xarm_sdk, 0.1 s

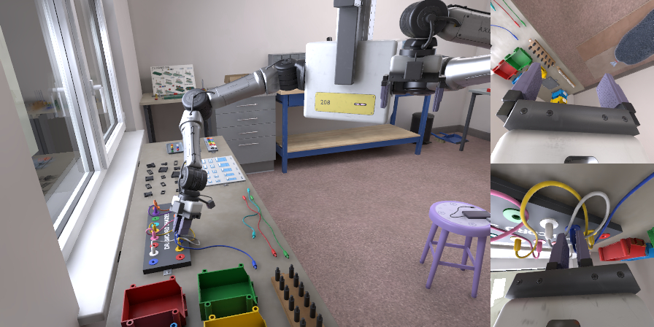R 583 -386 56, 45 -6 -89, 12 99 -1, 16. L 430 221 482, 0 0 -100, 0 100 0, 94. Base. Camera 1225 250 634, -80 -47 -37, -49 87 -4
right.set_servo_cartesian([582.8, -385.6, 55.6, -179.6, 27.2, 173.1])
right.set_gripper_position(140)
left.set_servo_cartesian([429.6, 220.8, 482.3, -180.0, 0.0, -180.0])
left.set_gripper_position(850)
base.move(0.0, 0.0, 0.0)

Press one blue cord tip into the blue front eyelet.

right.set_servo_cartesian([582.8, -385.7, 55.6, -179.6, 27.2, 173.2])
right.set_gripper_position(0)
left.set_servo_cartesian([429.5, 220.6, 482.2, -180.0, 0.0, -180.0])
base.move(-0.1, -0.1, 0.0)
